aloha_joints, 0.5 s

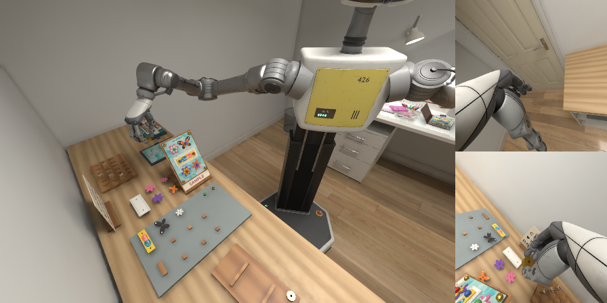R joints -37 61 60 120 72 -82 14, 303 -710 303, 0 0 -100, 94 -34 0, 18, tips 16 33 134, 26 67 135, 7 67 135, -11 47 60. L joints 55 71 -15 121 73 -103 50, 594 355 473, 0 0 -100, -100 0 0, 104, tips 9 10 133, 25 -112 135, 7 -113 135, -11 -113 131. Torso joints 795. Base. Camera 838 -264 712, -76 -18 -63, -20 98 -4
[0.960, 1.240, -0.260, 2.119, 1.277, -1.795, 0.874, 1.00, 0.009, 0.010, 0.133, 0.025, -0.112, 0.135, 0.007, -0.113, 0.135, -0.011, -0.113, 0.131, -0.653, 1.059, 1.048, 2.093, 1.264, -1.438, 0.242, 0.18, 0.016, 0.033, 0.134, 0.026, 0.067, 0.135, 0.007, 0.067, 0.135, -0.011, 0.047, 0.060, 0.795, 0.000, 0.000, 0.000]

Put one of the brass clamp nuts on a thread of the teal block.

[0.959, 1.241, -0.259, 2.119, 1.276, -1.794, 0.874, 1.00, 0.009, 0.010, 0.133, 0.025, -0.112, 0.135, 0.007, -0.113, 0.135, -0.011, -0.113, 0.131, -0.653, 1.060, 1.048, 2.093, 1.264, -1.439, 0.243, 0.03, 0.016, 0.038, 0.133, 0.025, 0.063, 0.134, 0.007, 0.065, 0.134, -0.011, 0.047, 0.060, 0.795, -0.087, -0.133, -0.131]
